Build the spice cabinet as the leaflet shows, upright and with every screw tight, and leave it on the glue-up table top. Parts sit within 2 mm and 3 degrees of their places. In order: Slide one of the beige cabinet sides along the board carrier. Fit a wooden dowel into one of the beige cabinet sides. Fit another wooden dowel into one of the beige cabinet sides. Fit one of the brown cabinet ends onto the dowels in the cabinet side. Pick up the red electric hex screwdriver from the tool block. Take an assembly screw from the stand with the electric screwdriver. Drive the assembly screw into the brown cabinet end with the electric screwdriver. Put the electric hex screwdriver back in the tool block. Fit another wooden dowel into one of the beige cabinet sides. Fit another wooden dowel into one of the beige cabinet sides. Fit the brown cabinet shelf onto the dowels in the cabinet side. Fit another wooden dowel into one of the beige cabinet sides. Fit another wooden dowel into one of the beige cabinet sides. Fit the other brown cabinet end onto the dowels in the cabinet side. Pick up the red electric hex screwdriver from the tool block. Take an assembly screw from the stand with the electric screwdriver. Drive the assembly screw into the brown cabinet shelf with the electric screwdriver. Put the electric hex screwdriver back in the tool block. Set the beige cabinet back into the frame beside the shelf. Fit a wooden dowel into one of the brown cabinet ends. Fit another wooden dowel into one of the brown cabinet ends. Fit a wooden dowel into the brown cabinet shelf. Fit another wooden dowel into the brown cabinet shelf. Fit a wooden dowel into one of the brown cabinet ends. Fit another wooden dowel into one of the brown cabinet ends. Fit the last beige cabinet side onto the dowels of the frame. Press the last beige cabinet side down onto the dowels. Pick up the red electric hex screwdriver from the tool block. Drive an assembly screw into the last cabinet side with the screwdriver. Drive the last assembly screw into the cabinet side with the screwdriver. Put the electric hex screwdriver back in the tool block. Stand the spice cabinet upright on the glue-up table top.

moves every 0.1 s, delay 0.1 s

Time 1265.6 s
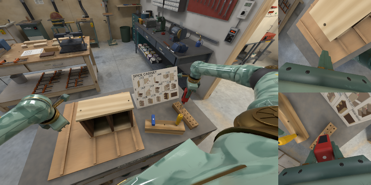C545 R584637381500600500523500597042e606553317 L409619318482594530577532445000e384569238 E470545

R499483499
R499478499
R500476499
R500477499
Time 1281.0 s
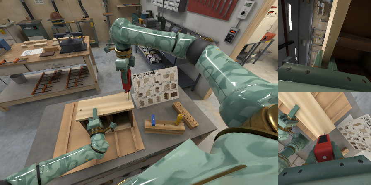C545 R485585359501600500519499598042e555540340 L436628343466500594497600499016e410591248 E470545

hold
hold
R501508499
hold
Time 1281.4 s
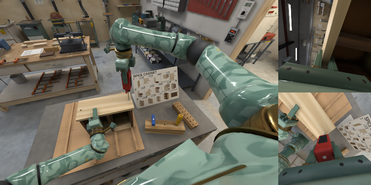C545 R485585359501600500519499598042e555540340 L436628343466500594497600499016e410591248 E470545

hold
hold
R502500499
R502492499
R502479499
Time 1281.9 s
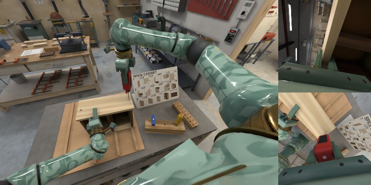C545 R485585358501600499520500598042e555539340 L436628343467501594498600498016e410590248 E470545

R504468500
R519476503
R537495508
R547515509
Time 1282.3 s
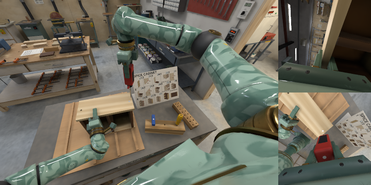C545 R493578361501600500524499597042e562535340 L436628343466501594497600498016e410591248 E470545

R549523510500500500500
R549526509
R549525509
R548524509500501500500
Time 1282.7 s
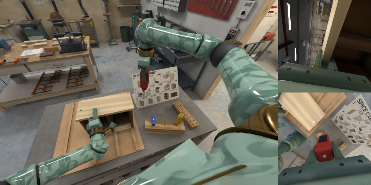C545 R513589365501600500524500597042e579542335 L436628343465501594498600498016e410591248 E470545

R548524509
R548524509
R549524509
R549525509500501499500
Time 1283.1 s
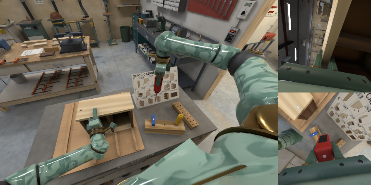C545 R534600370500600500525500597042e594547328 L436628343465501594498600498016e410591248 E470545

R548524509
R548524510
R549524510501501500500
R548524509
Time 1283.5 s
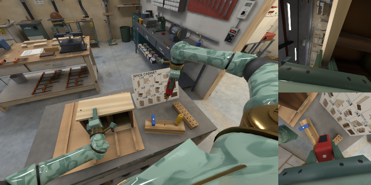C545 R551610374501600500526500597042e601548322 L436628343465501594498600498016e410591248 E470545

R549524509
R549524510
R548524510
R548524510501501500500
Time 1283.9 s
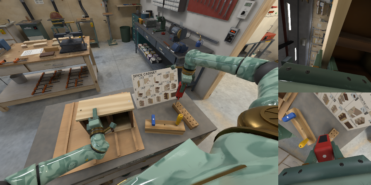C545 R574623379500600500526500597042e607549316 L436628343465501594498600498016e410591248 E470545

R547523509
R539518507
R528513505500501499500
R514506502
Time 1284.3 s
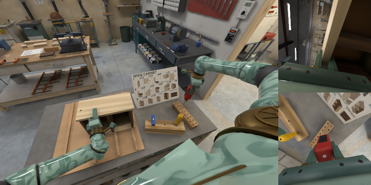C545 R591632383500600500527500596042e607551316 L436628343465501594498600498016e410591248 E470545

hold
R499498499
hold
hold
hold
